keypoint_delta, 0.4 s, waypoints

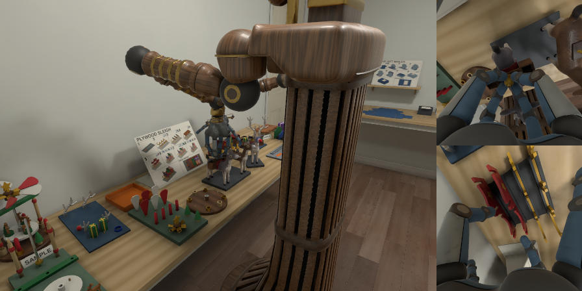R -14 596 1714, -11 99 7, -21 5 -98, 86, tips 0 -53 179, 146 0 157, 0 52 179, -146 0 157. L -9 533 1271, 0 100 -1, 27 0 96, 17, tips 0 18 179, 19 0 179, 0 -19 179, -18 0 179. Base. Camera 711, -1 35 93, 100 2 0

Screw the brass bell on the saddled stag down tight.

R500500500501499504499500495i500500500m500500500r500500500 L499499499505500481495501521t500491495i488501494m501512494r512499494 B500500500
